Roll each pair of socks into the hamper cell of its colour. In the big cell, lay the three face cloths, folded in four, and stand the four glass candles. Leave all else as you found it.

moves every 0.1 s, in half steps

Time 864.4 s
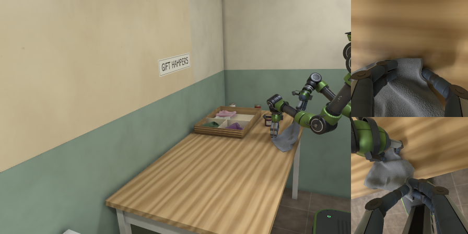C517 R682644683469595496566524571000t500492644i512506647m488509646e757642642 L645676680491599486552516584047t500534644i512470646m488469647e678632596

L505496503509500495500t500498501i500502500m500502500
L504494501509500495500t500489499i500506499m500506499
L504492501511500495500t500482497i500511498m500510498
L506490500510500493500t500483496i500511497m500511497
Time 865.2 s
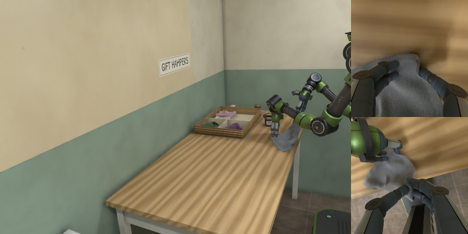C517 R682644683469595496566524571000t500492644i512506647m488509646e757642642 L646675681498600496552505585040t500529645i512472646m488472646e678633593

L504496499
hold
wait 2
L502500499
L501502502
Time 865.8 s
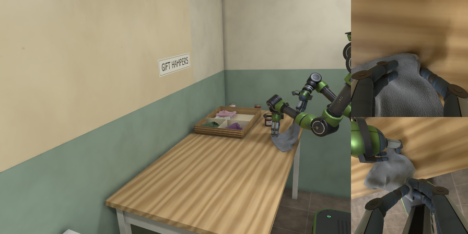C517 R682644683469595496566524571000t500492644i512506647m488509646e757642642 L647674681498600497552504585043t500530645i512471646m488471647e678633593

L501506504502500499500
L501508504
L501510502
L500512500
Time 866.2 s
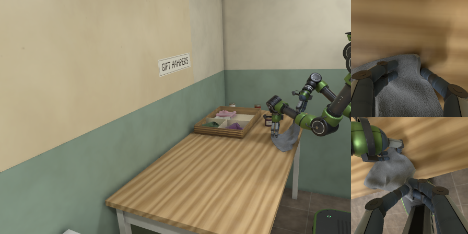C517 R682644683469595496566524571000t500492644i512506647m488509646e757642642 L647676682498600497552503585043t500530645i512471646m488471647e678633593

L500512500
hold
L501506498
L501504498
hold
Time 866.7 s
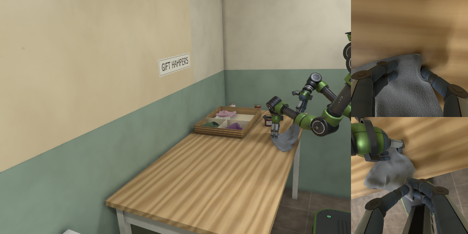C517 R682644683469595496566524571000t500492644i512506647m488509646e757642642 L647677682498600497552503585043t500530645i512470646m488471647e678633593

hold
L499502496500500500500t500495500i500504500m500505500
L498502494498500501500
L498502492i500504500
L497504490499500502500t500495500i500504500m500505500
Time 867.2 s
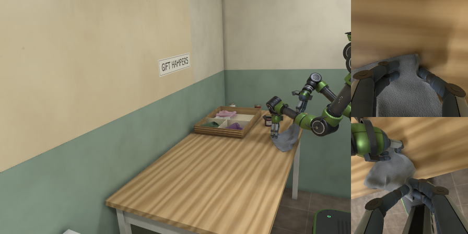C517 R682644683469595496566524571000t500492644i512506647m488509646e757642642 L646677682498600496552504585035t500526645i512473646m488475646e678633593

L497504490i500504500m500505500
L497504488498500501500t500495500i500504500m500505500
L497504488498500501500t500495500i500504500m500505500
L497504488i500504500m500505500
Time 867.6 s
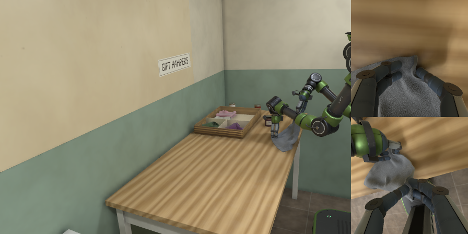C517 R682644683469595496566524571000t500492644i512506647m488509646e757642642 L645677681497600496552505585025t500521645i512478646m488480646e678633593

L497502488496500501500t500495500i500504501m500505500
L497502488t500495500m500505500
L497502490495500504500i500504500m500505500
L497502490t500495500i500504500m500505500
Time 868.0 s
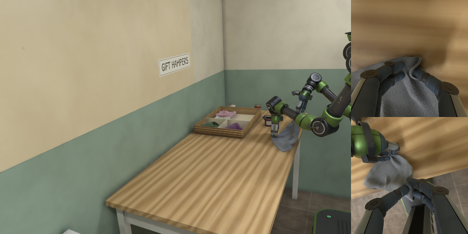C517 R682644683469595496566524571000t500492644i512506647m488509646e757642642 L645677680496600494552507585015t500516645i512483646m488485646e678633592

L497502490495500504500t500495500i500504500m500505500
L497504490493500504500m500505500
L498504492t500495500i500504501m500505500
Lt500495500i500504501m500505500
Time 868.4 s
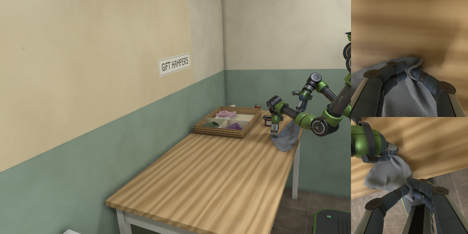C517 R682644683469595496566524571000t500492644i512506647m488509646e757642642 L644677679494599491552510585008t500513646i512487647m488489647e678633593

L498504494t500494500i500504501m500506500
Lt500499499i500506499m500507499
Li500507499m500508499
Li500507499m500504498
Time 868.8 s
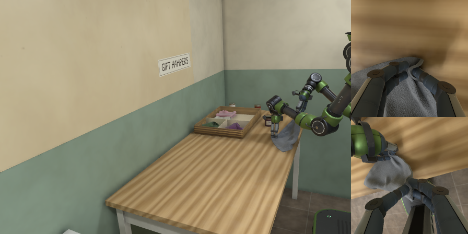C517 R682644683469595496566524571000t500492644i512506647m488509646e757642642 L644677678494599491552511585006t500514646i512491647m488491648e678633593

hold
Lt500494498i500503499m500506498
Lt500488495i500507496m500511496
Lt500482492i500512494m500515493
Lt500482492m500516493
Lm500515493
hold
L501502498
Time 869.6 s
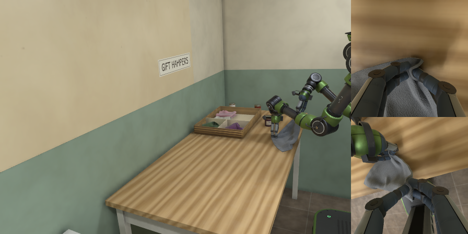C517 R682644683469595496566524571000t500492644i512506647m488509646e757642642 L644677678494599491552511585003t500513645i512493646m488493647e678633593

R495494497 L501492496
R489486497 L501480496
R476478496504500501500 L495464489502496499500
R466474497507502502500 L487450483504490499500
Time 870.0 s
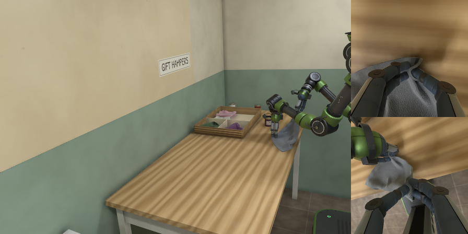C517 R679642683469595497566524572000t500492644i512506647m488509646e756643644 L644674678494599491551511585003t500513645i512493646m488493647e678633593

R457472495509502504500 L476442475508482498500
R453470495509502504500 L471438471509476495500
R451470495507502504500 L466438468511474495500
R451470495507502504500 L466440466511474495500
